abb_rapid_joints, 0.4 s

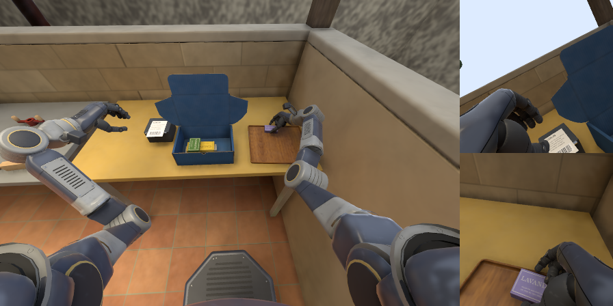R joints 8 60 26 34 17 -62 -13, 735 -255 30, 8 52 -85, 99 -15 0, 33, tips 15 14 124, 15 79 125, 6 44 74, -10 40 66, -22 39 60. L joints 27 40 17 99 50 -90 -30, 554 351 232, 52 -31 -80, -81 11 -57, 27, tips 15 -26 125, 21 -67 126, 4 -68 125, -12 -68 122, -28 -70 109. Torso joints 505. Base. Head -2 50. Camera 111 -3 581, 63 -3 -77, -4 -100 0
T_ROB_R: MoveAbsJ [8.3,59.6,26.2,34.0,16.9,-61.7,-13.1], vmax, fine, tool0;
T_ROB_R: g_MoveTo 32.8;
T_ROB_R: Set_thumb [14.9,13.8,124.4];
T_ROB_R: Set_index [15.1,79.4,125.3];
T_ROB_R: Set_middle [6.2,43.7,74.5];
T_ROB_R: Set_ring [-10.0,40.1,66.1];
T_ROB_R: Set_little [-21.6,39.1,59.8];
T_ROB_L: MoveAbsJ [27.3,39.6,17.1,98.5,49.5,-89.7,-29.6], vmax, fine, tool0;
T_ROB_L: g_MoveTo 26.6;
T_ROB_L: Set_thumb [14.9,-25.7,124.8];
T_ROB_L: Set_index [21.0,-67.2,125.9];
T_ROB_L: Set_middle [4.1,-67.5,125.2];
T_ROB_L: Set_ring [-12.5,-67.7,121.7];
T_ROB_L: Set_little [-27.6,-70.2,109.4];
Set_torso [504.9];
Set_base [0.0,0.0,0.0];
Set_head [-2.5,50.4];

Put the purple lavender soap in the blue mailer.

T_ROB_R: MoveAbsJ [7.3,56.7,26.4,38.9,17.2,-63.5,-12.6], vmax, fine, tool0;
T_ROB_R: g_MoveTo 32.9;
T_ROB_R: Set_thumb [15.0,13.5,124.4];
T_ROB_R: Set_index [15.1,79.6,125.3];
T_ROB_R: Set_middle [6.2,43.7,75.0];
T_ROB_R: Set_ring [-10.0,40.2,66.8];
T_ROB_R: Set_little [-21.3,38.8,60.3];
T_ROB_L: Set_thumb [15.0,-25.8,124.8];
T_ROB_L: Set_index [20.9,-67.2,125.9];
T_ROB_L: Set_middle [4.1,-67.9,125.4];
T_ROB_L: Set_ring [-12.5,-67.6,121.7];
T_ROB_L: Set_little [-27.5,-70.8,109.4];
Set_head [-2.6,50.4];
